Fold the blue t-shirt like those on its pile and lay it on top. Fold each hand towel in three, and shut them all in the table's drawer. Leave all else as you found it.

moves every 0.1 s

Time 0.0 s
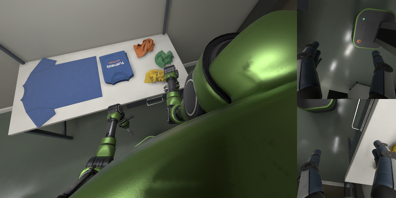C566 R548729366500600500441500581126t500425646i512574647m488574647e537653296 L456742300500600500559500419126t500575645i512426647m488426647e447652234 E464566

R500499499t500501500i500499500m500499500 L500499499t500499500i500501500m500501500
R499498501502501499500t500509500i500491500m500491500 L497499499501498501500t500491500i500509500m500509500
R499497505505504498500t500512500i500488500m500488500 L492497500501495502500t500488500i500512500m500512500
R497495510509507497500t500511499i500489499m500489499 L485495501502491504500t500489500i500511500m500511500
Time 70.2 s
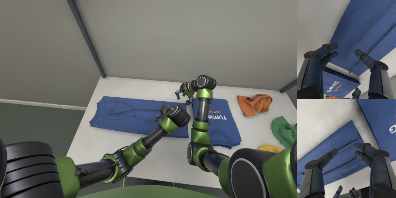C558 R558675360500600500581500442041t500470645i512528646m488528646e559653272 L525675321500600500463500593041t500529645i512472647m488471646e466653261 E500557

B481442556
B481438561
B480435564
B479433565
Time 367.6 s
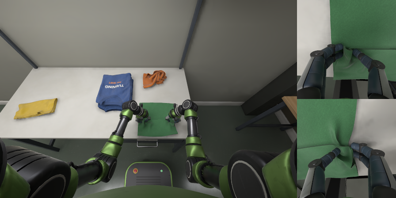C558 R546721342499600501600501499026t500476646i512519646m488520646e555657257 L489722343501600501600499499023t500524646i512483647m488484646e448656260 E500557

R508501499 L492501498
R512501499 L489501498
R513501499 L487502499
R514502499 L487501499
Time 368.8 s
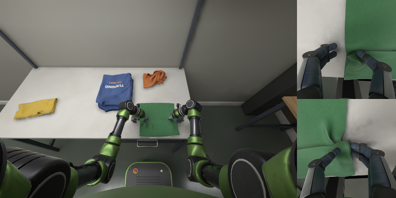C558 R551721342500600501600500499026t500477646i512519646m488520646e556656257 L483722343500600500600500499050t500535644i512469647m488468646e447656259 E500557

hold
R502502499
Lt500498501i500502500m500501500
R501497500500502499500t500502499i500501500m500501500 L500495500500498501500t500499501
R500490501500505499500t500497499i500505500m500505500 L500488501500495500500t500492499i500507498m500507499
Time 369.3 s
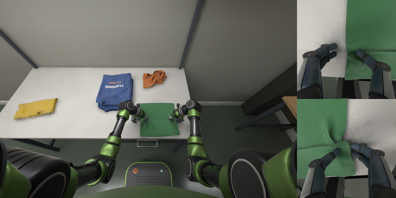C558 R552721342500600500600500499025t500478646i512520646m488520646e556656257 L483721343500600500600500499048t500534645i512470647m488468646e447656259 E500557

R499481505500508499500t500493499i500509500m500508500 L501479505500492500500t500496500i500501500m500502500
R497472510500511500500t500492500i500509500m500508500 L502471510500489500500t500493499i500506499m500506499
R496473514500515500500 L502473514500486500500t500501501i500498501m500499501
R496481516500517500500 L503481516500485500500
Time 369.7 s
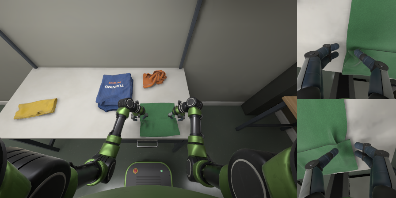C558 R551713345500600500599500487041t500470645i512529646m488528647e556656257 L483714345500600500599500511037t500528644i512474646m488473646e447656259 E500557

R497490516500519500500 L503490516500483500500
R497495516500520500500 L503495517501483500500i500498500
R497497517501521500500 L504497517501482500500
R497497518501521500500 L504497518501483500500
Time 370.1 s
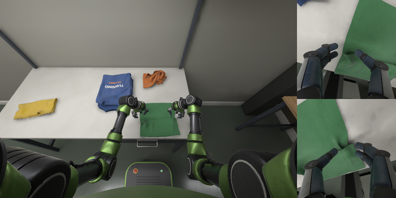C558 R550711351500600500594500465043t500470646i512530646m488529647e556656259 L484711351500600500595500530042t500530645i512471647m488471647e448656261 E500557

R497498520501521500500 L504497519500482500500
R496498521501521500500 L504498521500483500500
R496499522500521500500 L504499522500482500500
R496499522501521500500 L505499522501483500500
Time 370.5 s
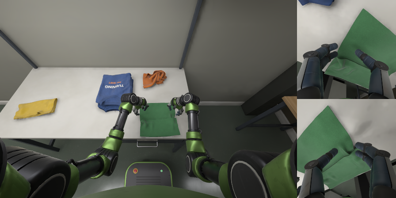C558 R549710358500600500582500443043t500470646i512530646m488529647e556656262 L486711359500600500587500549042t500530645i512471647m488471647e449655266 E500557

R497499522501521500500 L505499522501482500500
R497498522501521500500 L505498521501482500500
R496498522501521500500 L504498522501482500500
R496498522501522500500 L504498522501483500500
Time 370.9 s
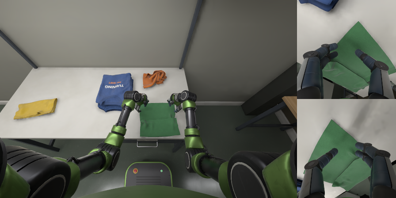C558 R548710366500600500565500424043t500470646i512530646m488529647e555655266 L487710366500600500575500567042t500530645i512471647m488471647e451653271 E500557

R496499522501521500500 L504499522501483500500
R496499522500521500500 L505499521500483500500
R497498519500519500500 L504499519500484500500
R497498515501515500500 L503499516501487500500
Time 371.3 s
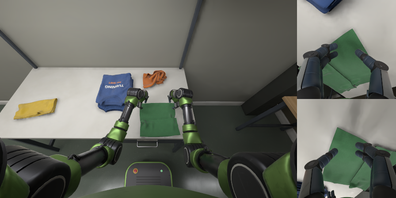C558 R547710373500600500545500411043t500470646i512530646m488529647e554653271 L489710374500600500560500580042t500530645i512471647m488471647e453651277 E500557

R498498509501510500500 L502499510501492500500
R499499504 L501498504501496500500
hold
hold
